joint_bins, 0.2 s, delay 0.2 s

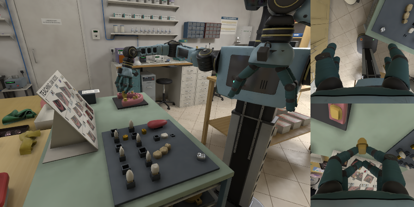R joints 62 109 -64 98 -76 68 77, 392 -573 143, 34 3 -94, -6 100 1, 13, tips 18 -15 131, 19 15 131, -19 7 128, -19 -6 128. L joints 98 34 -66 106 -74 115 -13, 398 105 280, 0 0 -100, 0 -100 0, 112, tips 19 66 131, 19 -66 131, -19 -66 131, -19 66 131. Torso joints 710. Base. Camera 868 197 418, -64 -67 -37, -72 69 0

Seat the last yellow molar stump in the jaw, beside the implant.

128 129 123 104 129 127 129 1 128 128 128 128 128 128 128 128 128 128 128 128 128 128 128 128 128 128 128 255 128 128 128 128 128 128 128 128 128 128 128 128 128 128 128 128
